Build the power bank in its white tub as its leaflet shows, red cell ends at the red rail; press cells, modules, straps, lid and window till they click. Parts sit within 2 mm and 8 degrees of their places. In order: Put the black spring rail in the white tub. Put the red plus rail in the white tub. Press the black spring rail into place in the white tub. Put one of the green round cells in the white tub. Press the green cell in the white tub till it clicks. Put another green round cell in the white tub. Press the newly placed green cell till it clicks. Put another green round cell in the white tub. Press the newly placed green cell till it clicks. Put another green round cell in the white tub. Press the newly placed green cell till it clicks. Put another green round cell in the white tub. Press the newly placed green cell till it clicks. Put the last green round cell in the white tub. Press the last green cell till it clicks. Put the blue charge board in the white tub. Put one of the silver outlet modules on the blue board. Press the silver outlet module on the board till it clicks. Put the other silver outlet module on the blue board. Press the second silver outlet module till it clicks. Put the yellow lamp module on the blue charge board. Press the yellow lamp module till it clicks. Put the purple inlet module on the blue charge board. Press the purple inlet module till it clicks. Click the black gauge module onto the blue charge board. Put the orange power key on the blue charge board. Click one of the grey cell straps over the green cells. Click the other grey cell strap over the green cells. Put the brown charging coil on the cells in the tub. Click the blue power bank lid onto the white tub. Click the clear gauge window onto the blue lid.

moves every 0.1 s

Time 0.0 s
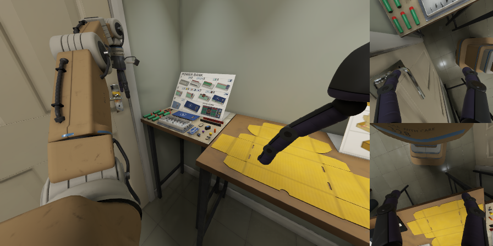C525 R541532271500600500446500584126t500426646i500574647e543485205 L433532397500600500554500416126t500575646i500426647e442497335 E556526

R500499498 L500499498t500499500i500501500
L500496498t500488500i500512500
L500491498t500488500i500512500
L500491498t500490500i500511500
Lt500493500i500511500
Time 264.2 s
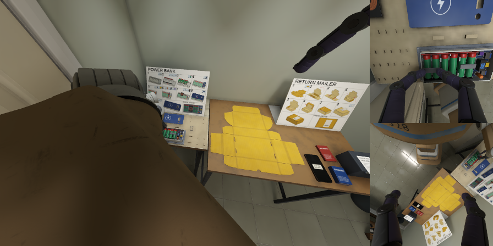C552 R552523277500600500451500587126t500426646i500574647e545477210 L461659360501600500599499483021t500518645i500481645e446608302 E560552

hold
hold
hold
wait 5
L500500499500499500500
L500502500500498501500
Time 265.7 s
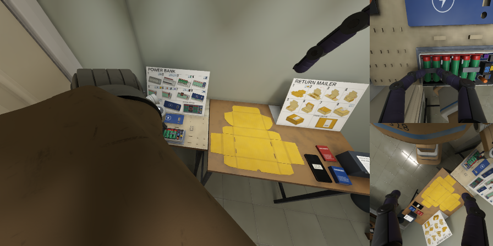C552 R552523277500600500451500587126t500426646i500574647e545477211 L461662360500600500599500485021t500518645i500480645e449609302 E560552

L500509498
L499508499
L499508499
hold
hold
L499505499t500496500i500509499
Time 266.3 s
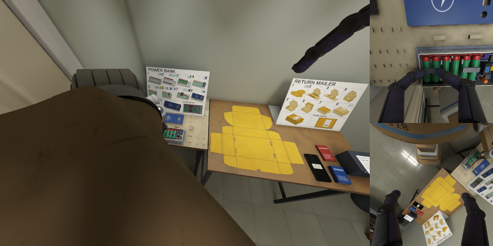C551 R552523277500600500451500587126t500426646i500574647e545478212 L461663361500600500599500485021t500517644i500479645e449609302 E560552

L499503499t500500501i500505500
L499500499t500504501i500500501
L499497499t500505501i500498501
L500493499t500506501
L500490498t500504501i500498501
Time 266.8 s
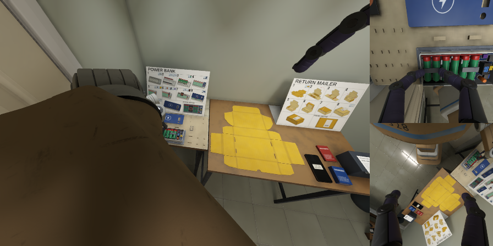C552 R552523277500600500451500587126t500426646i500574647e545477210 L461662360500600500599500485027t500522645i500479646e448608301 E560552

Lt500501501
hold
Lt500499500
hold
hold
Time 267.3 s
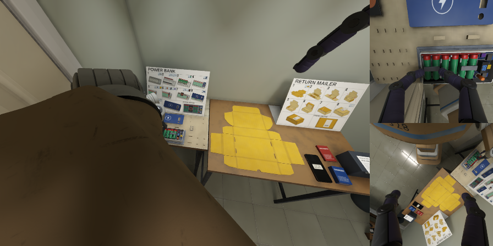C552 R552523277500600500451500587126t500426646i500574647e545477210 L461660360500600500599500485028t500523646i500478647e446608302 E560552

hold
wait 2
L497497503t500501500i500499500
L493496510
L487495520
L482494529
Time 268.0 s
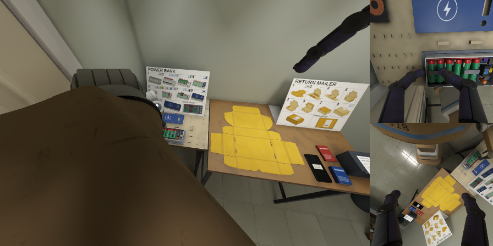C552 R552523277500600500451500587126t500426646i500574647e545477210 L458659365500600499599500485030t500524646i500477647e448608306 E560552

L476494538501501500500
L472495545501501500500
L471497547
L470499546
L474500539
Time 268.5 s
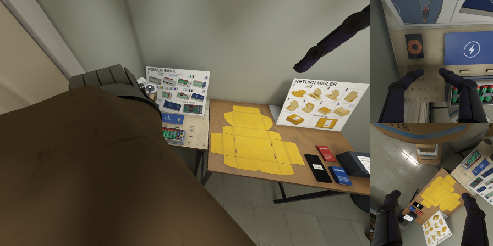C552 R552523277500600500451500587126t500426646i500574647e545477210 L444659389501600499599499485030t500524646i500477647e457602329 E560552

L479501532501501501500
L485501523
L491499514
L496498505502500501500
L498498500
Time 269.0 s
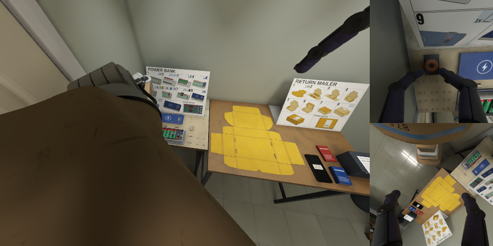C552 R552523276500600500451500587126t500426646i500574647e545477209 L437660401501600499599499484030t500524646i500477647e460594341 E560552

hold
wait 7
L500498498
hold
hold
L500500497
